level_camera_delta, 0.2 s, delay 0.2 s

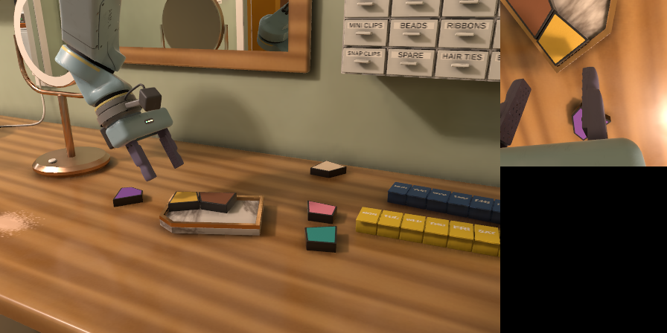R -156 237 653, 44 86 -26, -51 0 -86, 55. Camera 306, -1 33 94, 100 2 0

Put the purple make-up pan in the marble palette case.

R477499514505533507500
